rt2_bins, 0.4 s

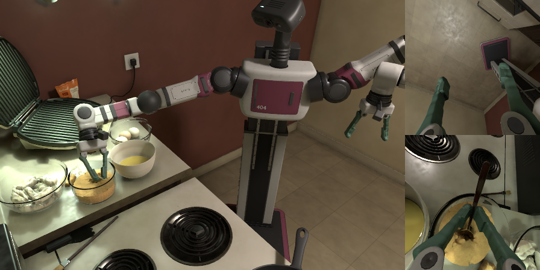R 481 -562 127, 58 38 -73, 67 -72 16, 6. L 271 287 234, 0 0 -100, 0 -100 0, 100. Camera 1183 -134 775, -83 -11 -54, -14 99 1

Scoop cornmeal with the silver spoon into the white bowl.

0 130 128 130 91 169 127 255 128 128 128 128 128 128 0
